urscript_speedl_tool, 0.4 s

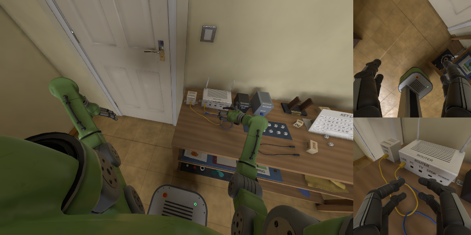R 309 618 507, -34 56 75, 91 0 42, 26, tips 18 -21 146, 18 21 147, -18 21 147, -18 -21 146. L -417 542 369, 2 100 7, 85 -5 52, 126, tips 18 74 147, 18 -74 147, -18 -74 147, -18 74 147. Base. Camera 705, 0 80 60, 100 0 0

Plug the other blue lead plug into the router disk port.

speedl(in_tool([0.010, -0.055, 0.028, 0.09, -0.03, -0.07]), a=5) # right
rq_move(202) # right
set_thumb([0.000, 0.000, 0.000]) # right
set_index([0.000, 0.000, 0.000]) # right
set_middle([0.000, 0.000, 0.000]) # right
set_ring([0.000, 0.000, 0.000]) # right
speedl(in_tool([0.001, -0.001, 0.001, 0.00, 0.00, 0.00]), a=5) # left
rq_move(0) # left
set_thumb([0.000, 0.000, 0.000]) # left
set_index([0.000, 0.000, 0.000]) # left
set_middle([0.000, 0.000, 0.000]) # left
set_ring([0.000, 0.000, 0.000]) # left
set_base([0.000, 0.000, 0.000])
